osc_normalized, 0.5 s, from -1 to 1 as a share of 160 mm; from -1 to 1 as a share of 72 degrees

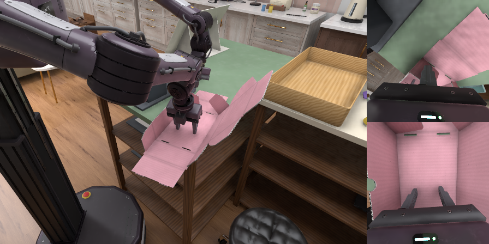R 474 19 17, 11 23 -97, 91 -42 0, 55. L 505 189 52, -19 -37 -91, 97 5 -22, 0. Base. Camera 417 -625 544, 6 79 -61, 100 -6 1

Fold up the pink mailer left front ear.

[0.001, -0.002, 0.000, 0.000, 0.000, 0.000, -0.01, -0.145, -0.202, -0.027, -0.014, 0.048, -0.011, 0.99, 0.000, 0.000, 0.000]
